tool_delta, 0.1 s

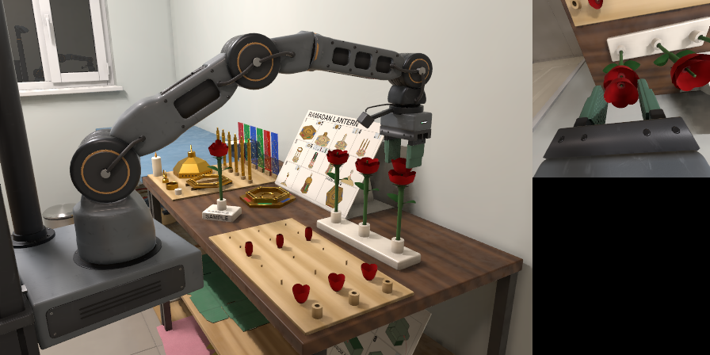R 293 231 913, 1 100 0, -52 0 86, 49. Base. Camera 476, -1 28 96, 100 2 0

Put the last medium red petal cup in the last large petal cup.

R500500515500500500495 B500500500
